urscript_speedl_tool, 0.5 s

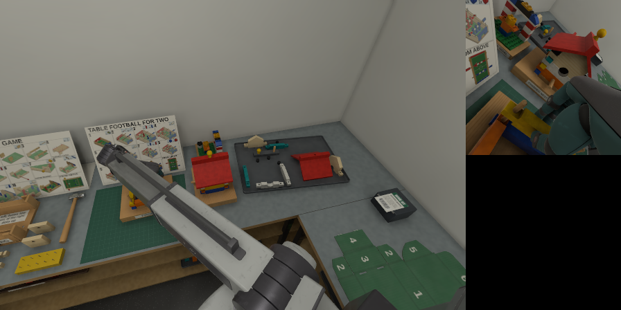R -354 787 601, 3 100 -2, 96 -2 26, 13, tips 14 33 122, 23 61 123, 6 61 123, -8 29 65, -17 31 57. Base. Head -36 46. Camera 912, 0 72 69, 100 0 0

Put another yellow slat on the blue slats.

speedl(in_tool([0.002, 0.000, 0.039, 0.00, 0.00, 0.00]), a=5)
rq_move(255)
set_thumb([0.000, 0.000, 0.000])
set_index([0.000, 0.000, 0.000])
set_middle([0.000, 0.000, 0.000])
set_ring([0.000, 0.000, 0.000])
set_little([0.000, 0.000, 0.000])
set_base([0.000, 0.000, 0.000])
set_head([0.00, 0.00])
